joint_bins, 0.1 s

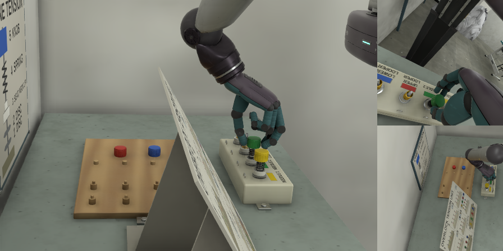R joints -47 72 -47 107 -123 -76 -29, 336 60 79, 0 1 -100, -99 12 0, 26, tips 15 26 124, 24 67 126, 6 67 125, -10 40 66, -22 39 59. Torso joints 842. Base. Camera 511 1062 423, -4 -95 -30, -100 3 5

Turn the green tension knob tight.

114 128 127 131 115 142 107 69 128 128 128 128 128 128 128 128 128 128 128 128 129 128 129 128 128 128 128
